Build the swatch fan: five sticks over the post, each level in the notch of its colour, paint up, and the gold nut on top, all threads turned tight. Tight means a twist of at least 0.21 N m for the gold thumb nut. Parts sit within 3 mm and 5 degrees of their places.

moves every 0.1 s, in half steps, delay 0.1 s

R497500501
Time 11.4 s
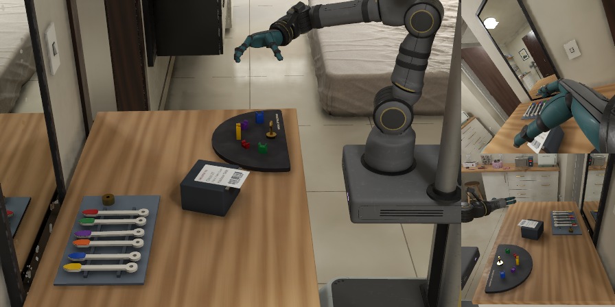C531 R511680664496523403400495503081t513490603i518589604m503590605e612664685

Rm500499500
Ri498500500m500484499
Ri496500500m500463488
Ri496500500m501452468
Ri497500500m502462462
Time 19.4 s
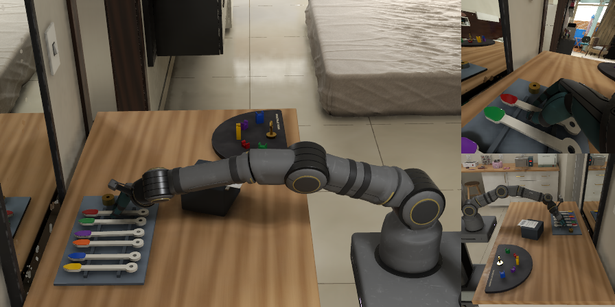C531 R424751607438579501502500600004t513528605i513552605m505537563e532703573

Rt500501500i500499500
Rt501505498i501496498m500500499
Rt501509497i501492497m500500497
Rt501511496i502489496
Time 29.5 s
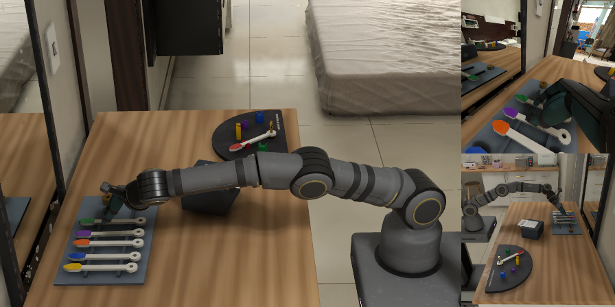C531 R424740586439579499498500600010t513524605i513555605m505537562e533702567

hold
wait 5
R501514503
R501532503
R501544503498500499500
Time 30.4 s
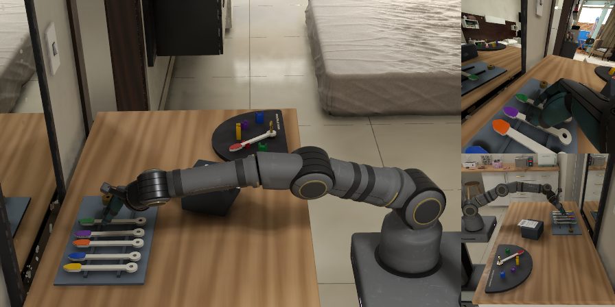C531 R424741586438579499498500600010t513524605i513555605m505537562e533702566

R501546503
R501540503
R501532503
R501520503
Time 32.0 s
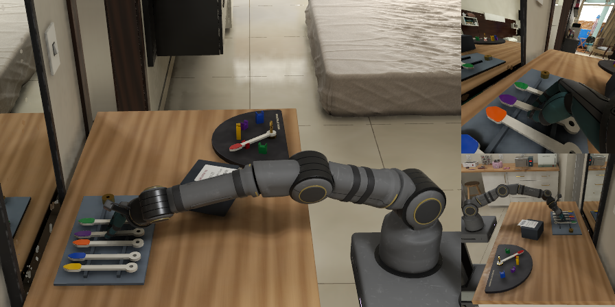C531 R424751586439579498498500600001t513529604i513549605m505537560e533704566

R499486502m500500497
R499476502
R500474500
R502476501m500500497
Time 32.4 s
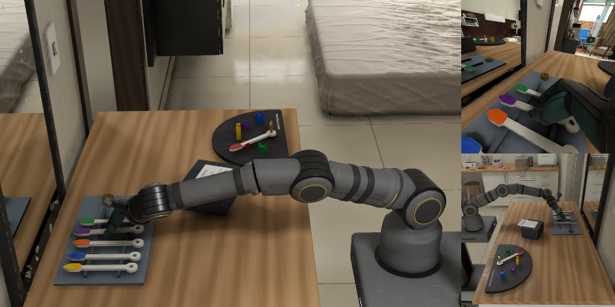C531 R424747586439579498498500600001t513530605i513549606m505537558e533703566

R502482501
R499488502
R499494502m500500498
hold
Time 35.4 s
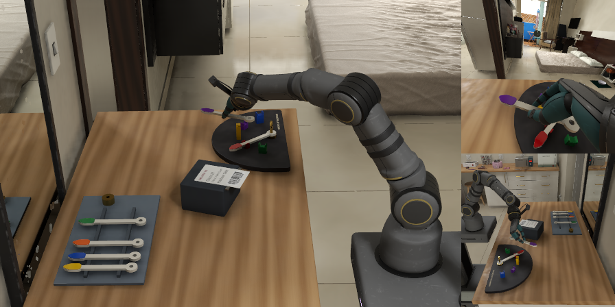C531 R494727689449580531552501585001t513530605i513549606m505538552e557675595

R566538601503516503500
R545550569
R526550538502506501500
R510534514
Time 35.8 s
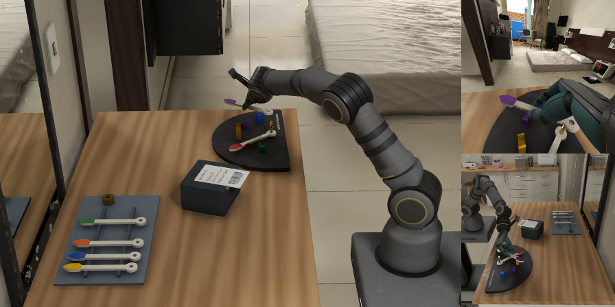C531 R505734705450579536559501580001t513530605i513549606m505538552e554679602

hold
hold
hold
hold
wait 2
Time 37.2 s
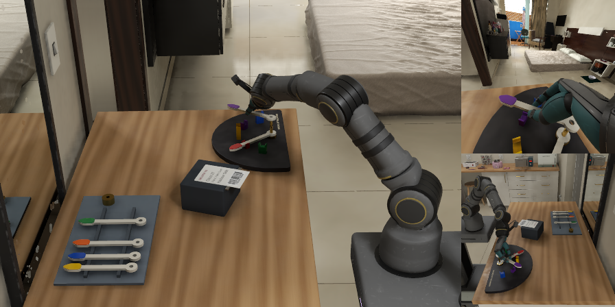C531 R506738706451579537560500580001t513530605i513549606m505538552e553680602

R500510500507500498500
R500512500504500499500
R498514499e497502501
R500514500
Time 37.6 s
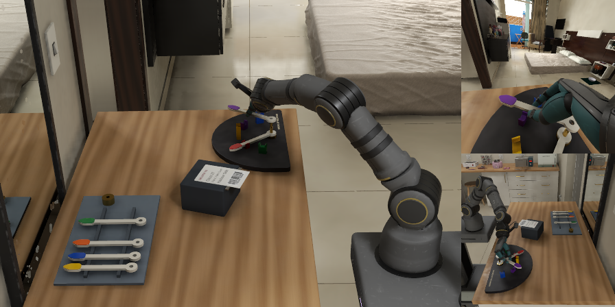C531 R506739706451578540560497580001t513530605i513549606m505538552e551681601

hold
hold
hold
hold
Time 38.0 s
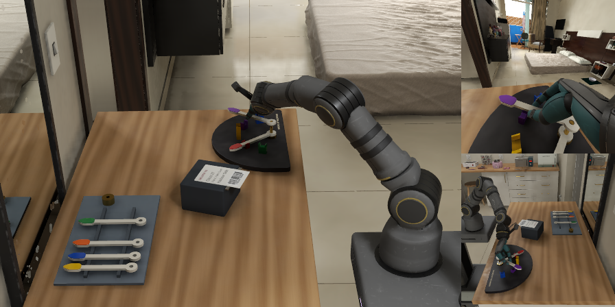C531 R506741706451578540560497580001t513530605i513549606m505538552e551681601

R501510498
R501520498
R501528498
R500528500
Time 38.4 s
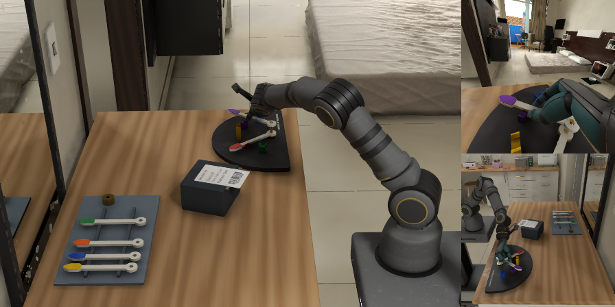C531 R506744706451578540560497580001t513530605i513549606m505538552e550682601

R500526500
R500522500
hold
hold
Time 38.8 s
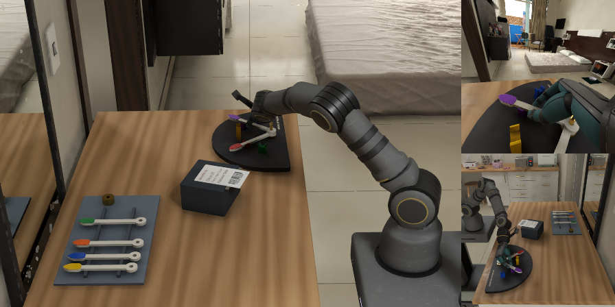C531 R506748706451578540560497580001t513530605i513549606m505538552e548683601

hold
hold
Rt501506498i501493498
R500498500t500499500i500499500
R500496500i500501500
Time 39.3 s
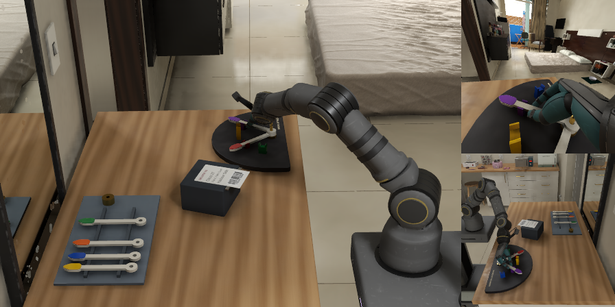C531 R506748706451578540560497580002t513529605i513550606m505538552e548683601

R500492500t500498500i500502500
R498476499t500498500i500502500
R497454497t500497500i500503500
R482430477499496497500t500496500i499504500m500499504
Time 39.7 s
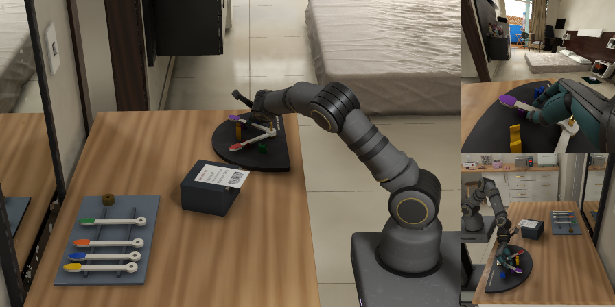C531 R506744706451578540560497580006t512527605i513552606m505538552e550682601

R465418453499492497500m500499503
R439428420499486497500m500499507
R422452395497482497500m500500504
R408478380497480497500i500500499m500500503
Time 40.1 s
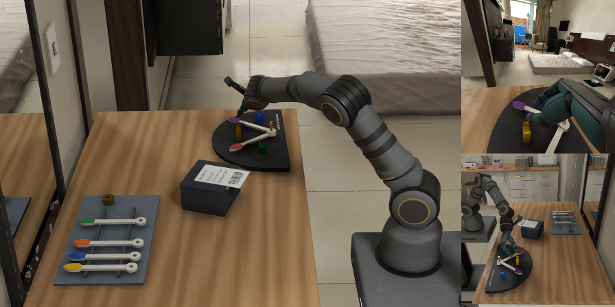C531 R497732694450579535554497584010t512524605i512556606m505537558e554676594

R404492373497480497500m500500502
R403498370497478497500
R403500370496478499500m500500502
R402498372498478499500m500500502
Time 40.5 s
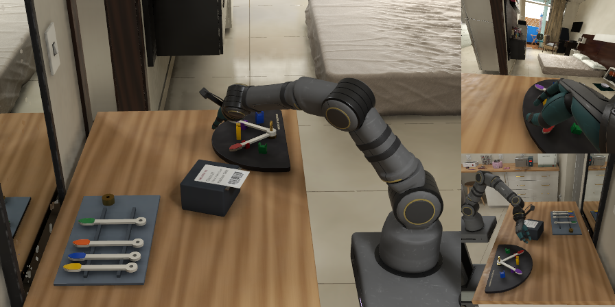C531 R479731671447580527543498590010t512524605i512556605m505537560e554675586

R402500372498478499500
R401500370498478499500m500500502e483512474
R401500370498478499500
R403498370497478501500
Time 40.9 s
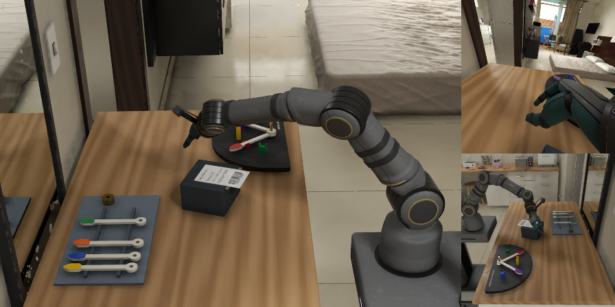C531 R462731648444581519531498595010t512524605i512556605m506536562e551677581

R403500370497478501500
R403500370499476502500
R402502372499478502500
R403504375499478504500
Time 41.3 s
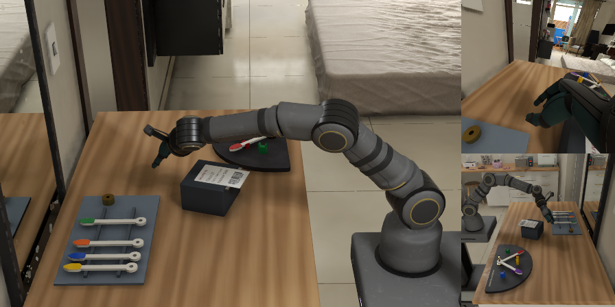C531 R444731625442581511518499598010t512524605i512556605m506537562e545683576

R405508377499478504500
R411518384499480504500
R421530397499482504500
R444540425499486504500
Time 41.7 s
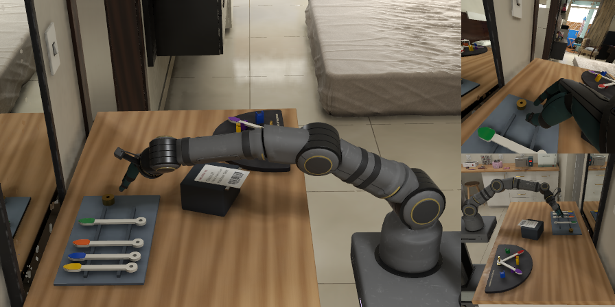C531 R428734603440580504506500600010t512524605i512556605m506537562e535696572

R468542456
R486530483
hold
hold
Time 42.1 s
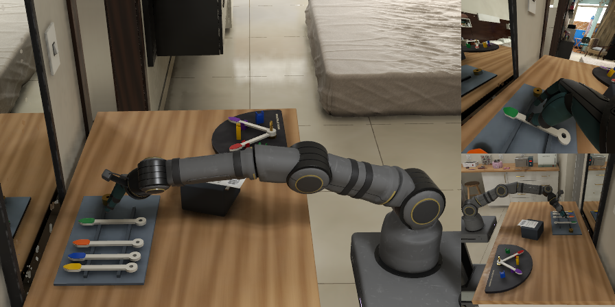C531 R423740597439579501502500600010t512524605i512556605m506537562e532702571

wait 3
R501498503
hold
R501498503
hold
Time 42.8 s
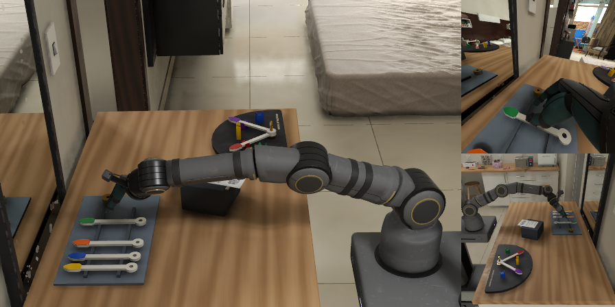C531 R424739598438579501502500600010t512524605i512556605m506537562e533702571

hold
R501516503
R501534503
R501546503
R499546502
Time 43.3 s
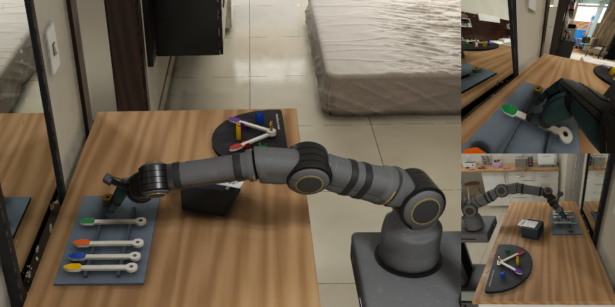C531 R424745598439579501502500600010t512524605i512556605m506537562e532702571

R500540500
R500534500
R502520501
R501508503
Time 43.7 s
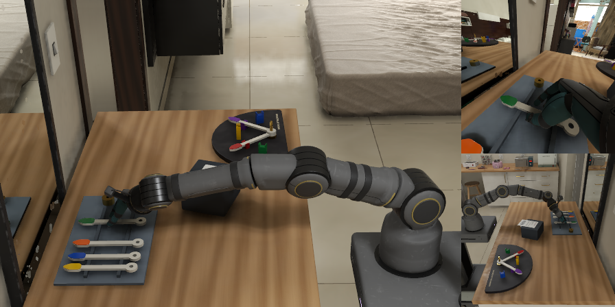C531 R424751598439579501502500600010t512524605i512556605m506537562e532704570

hold
Rt500504500i500498500
Rt500506500i500496500
hold
Rt500506500i500495500
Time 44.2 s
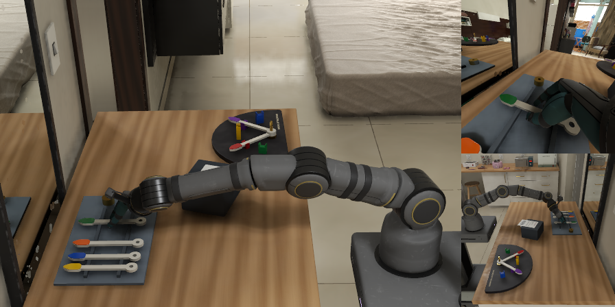C531 R424751598439579501502500600005t512527605i513554605m506537562e532704570

Rt500505500i500495500
Rt500503500i500498500
Rt501505498i501496498m500500499
Rt501509497i501492497m500500497
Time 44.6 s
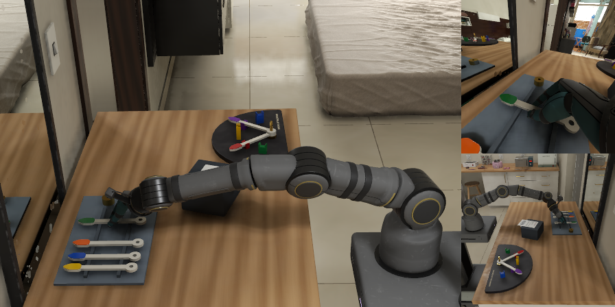C531 R424751598438579501502500600002t512530605i513552606m506537562e532704570

Rt501511495i502489496
R500494500t501510496m500500497
R500486500t501511496m500500497
R499476502
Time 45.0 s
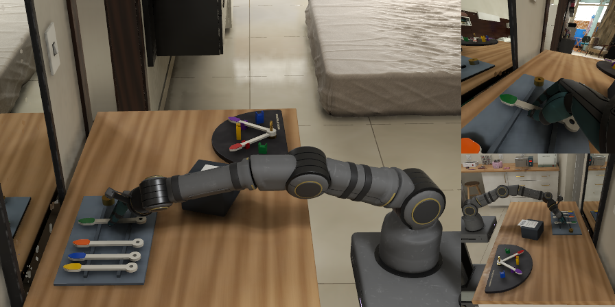C531 R424750598439579501502500600000t513531604i513551605m506537559e532704570

R499472502t501510497m500500497
R499476502
R500482500
Rm500500498
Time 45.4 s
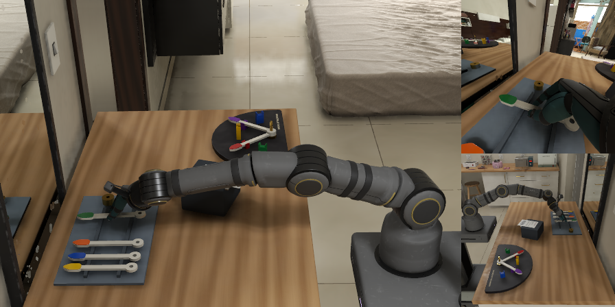C531 R424746598439579501502500600000t513531604i513551605m506537556e532703570

hold
hold
R502476501m500500498
R503452503500498500500
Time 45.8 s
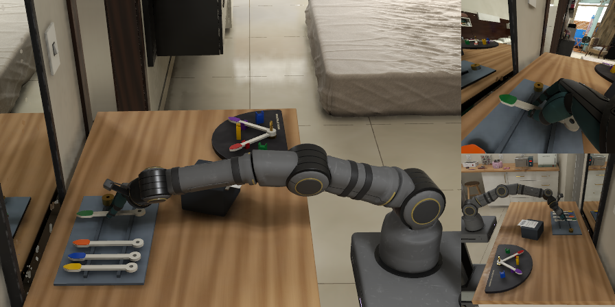C531 R424745598439579501502500600000t513531604i513551605m506537554e532702570

R511420512501496498500
R524408524501490496500
R551418552502480492500
R579442580503470490500
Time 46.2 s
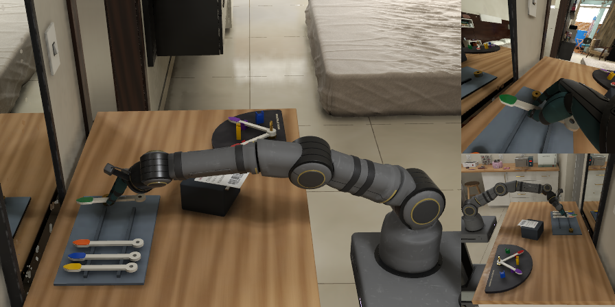C531 R426732600440580499498500600000t513531604i513551605m506537553e537693573

R603470600504462489500
R611488607504456489500
R615498608501454490500
R616502610501454490500
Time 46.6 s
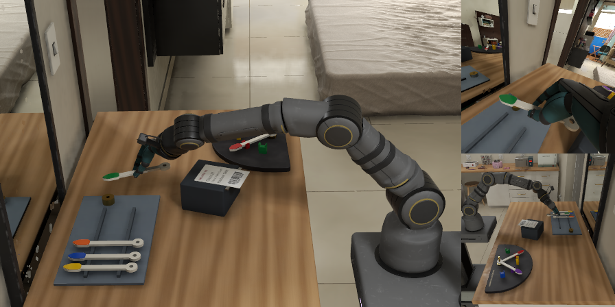C531 R446727619447584486471498596000t513531604i513551605m506537553e555674582

R616502610501454492500
R615502612501454492500
R613500612497454495500
R613498612497454497500
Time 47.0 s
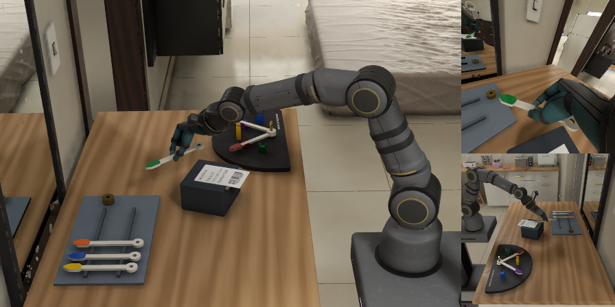C531 R465727635456586474449500586000t513531604i513551605m506537553e570668595

R613498612496452501500
R613498612495452503500
R613498614492452504500
R613498614492452504500e526538590
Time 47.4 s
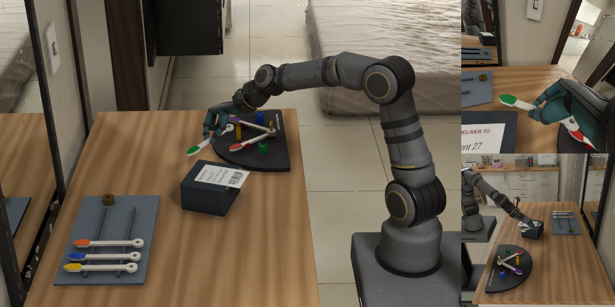C531 R485727654465585460427502568000t513531604i513551605m506537553e578669606

R612504611492454506500
R609512606491456508500
R598528594491462508500
R582544579492468506500
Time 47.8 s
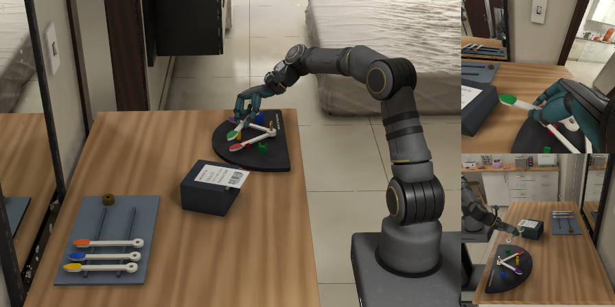C531 R505728673474581448411501546000t513531604i513551605m506537553e582680624

R555552551492478504500
R529550528
R510534509
hold
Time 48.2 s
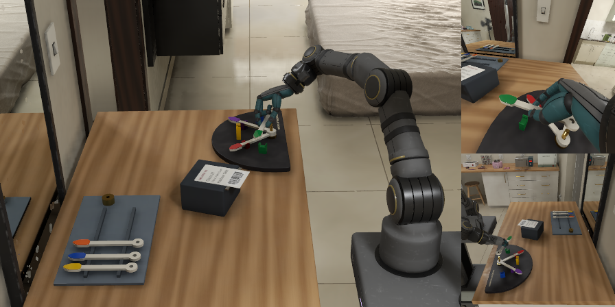C531 R515736682479578441406500534000t513531604i513551605m506537553e583689632

hold
hold
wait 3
R497500497
hold
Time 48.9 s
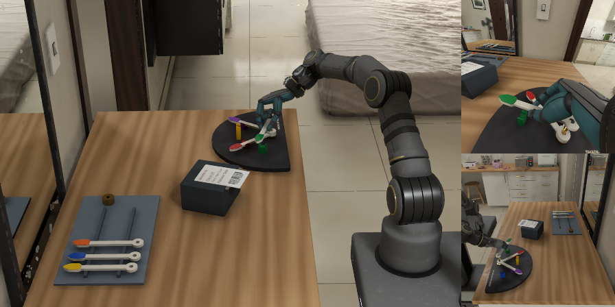C531 R515737682479578442406501534000t513531604i513551605m506537553e583689632

R497500497
hold
hold
R501506498500498500500
R501512498499496502500
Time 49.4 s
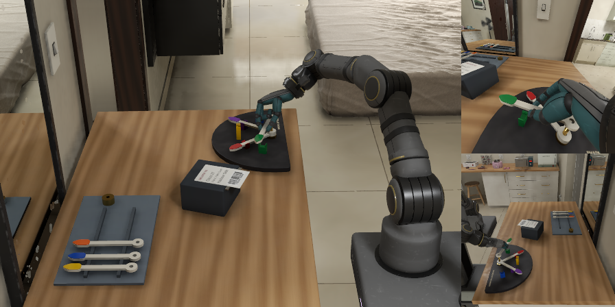C531 R515738681479578442406501534000t513531604i513551605m506537553e583688632

R500518500
R500516500
R500512500
hold
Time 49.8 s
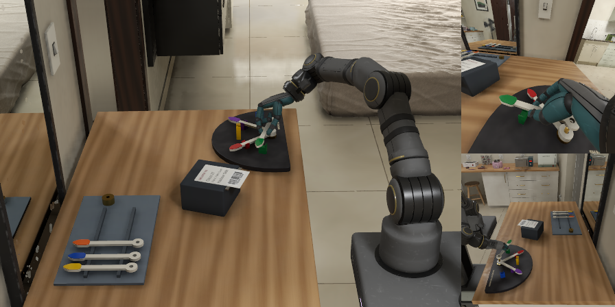C531 R515741681480578441405500532000t513531604i513551605m506537553e583690633

hold
hold
R498506499503500497500
R497512497505502497500
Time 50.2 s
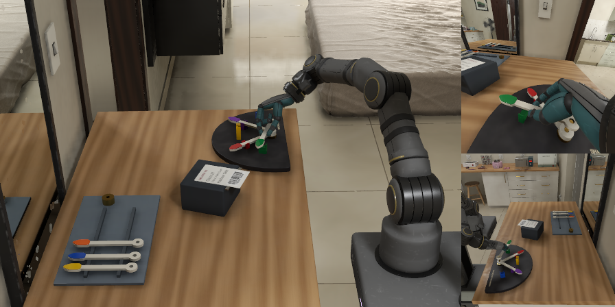C531 R515741681480579442405500533000t513531604i513551605m506537553e583690633

R497522497
R499526497
R498524499501500498500
R498520499
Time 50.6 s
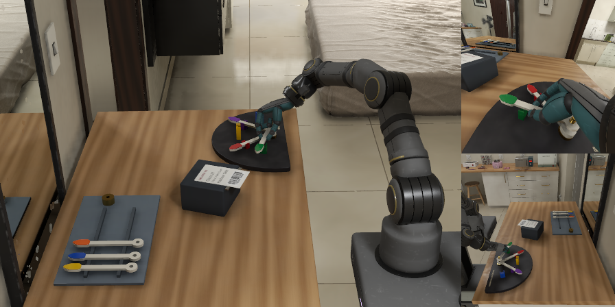C531 R515745681480580443406500533000t513531604i513551605m506537553e583690633

hold
hold
R500500500t502510497m500501499
hold
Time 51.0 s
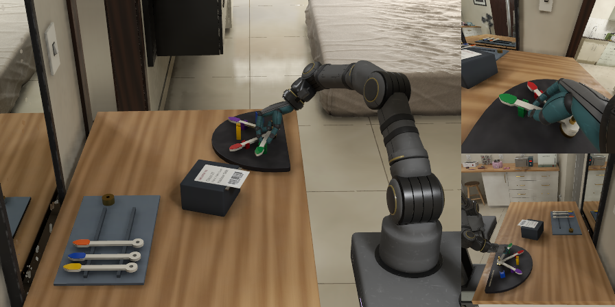C531 R515747681481580443406501533000t513531604i513551605m506537553e582690634

hold
hold
Rt501508498i501492498
R498498499t500503499i500497499
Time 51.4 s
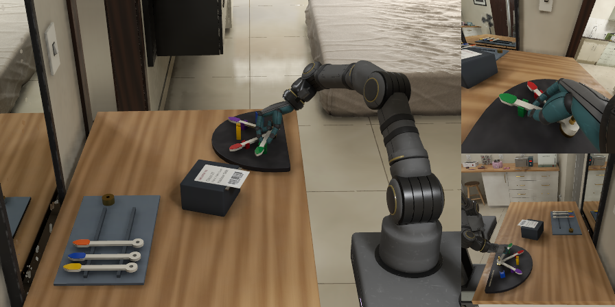C531 R515747681481580443406501533001t513531605i513551605m506538552e583690634

R498496499t500499500i500501500
R498492499t500499500i500501500
R498476499t500498500i500502500
R498454499t500498500i500502500
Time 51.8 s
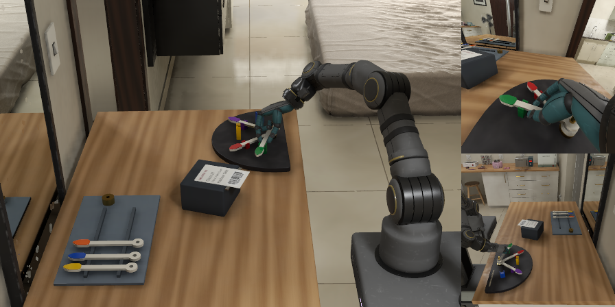C531 R515744681481580443406501533004t513529605i513553605m506538552e582690633

R499422497t500496500i500503500
R495400490501498503500t500495500m500499502
R476394465508490513500i500501500m500499506
R453406437515480526500m500499507
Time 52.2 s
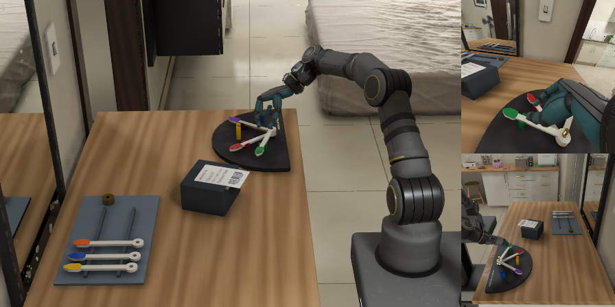C531 R514730679480580444405498532009t513525605i513555605m506537554e582685630

R430440402524468537500m499500507
R416470383530462543500
R405492369534458546500m500500503
R404498367536456545500m500500502
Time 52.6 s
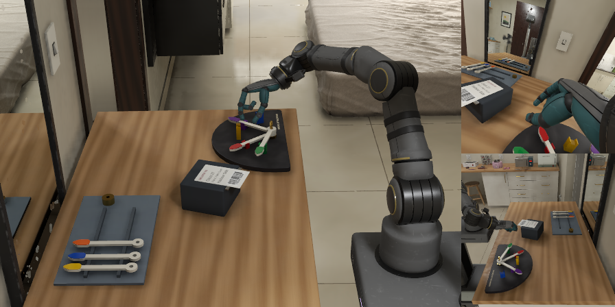C531 R499722661471583453405472509010t513524605i513555605m505537561e583678621

R404500367539456544500
R406500367541456542500
R404500367541456542500e481500494
R404500367544456541500e474506502
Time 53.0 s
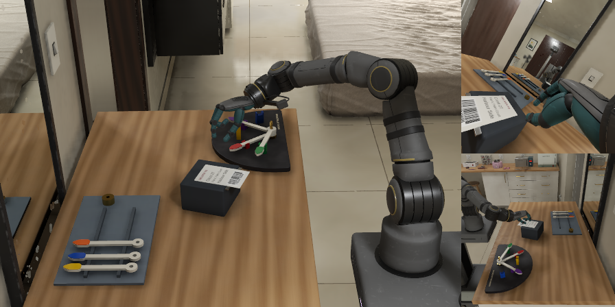C531 R482722638460585464417450474010t513524605i513555605m505537562e581675618

R404500367545456537500
R406500367547456536500
R406500367548456534500
R406500367550458533500
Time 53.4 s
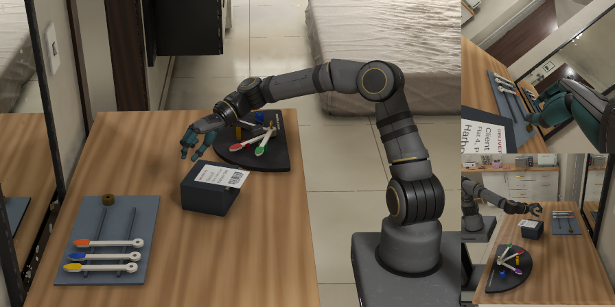C531 R465722615450583476441447439010t513524605i513555605m505537562e573678618

R404498367551458531500
R404500367554460530500
R403500368554460528500
R405502369555460526500
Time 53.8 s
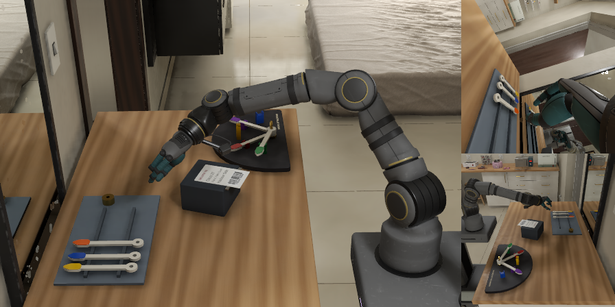C531 R447722591439579488469463412010t513524605i513555605m505537562e558682614

R407510372555462524500
R413524378554466521500
R428554402545474516500
R449580429532482510500
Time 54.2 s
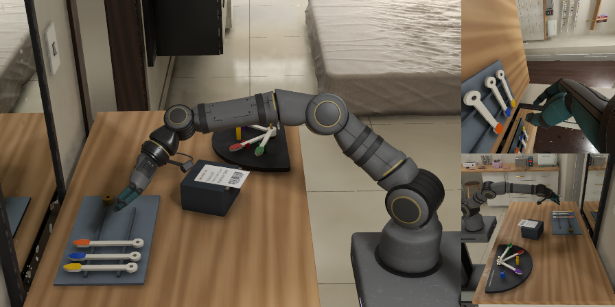C531 R431726570431572498493492401010t513524605i513555605m505537562e541691601

R472586464519490506500
R488570486
R498540499
R501518503
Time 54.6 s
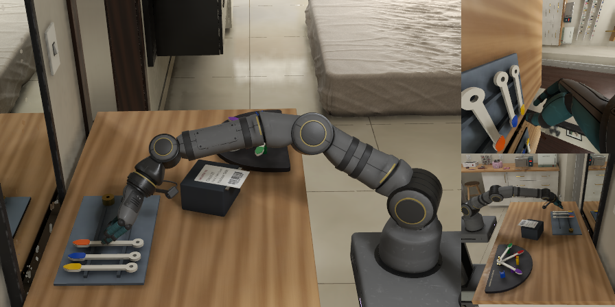C531 R427739565429571501498500400010t513524605i513555605m505537562e536697598

hold
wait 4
R501498503
hold
hold
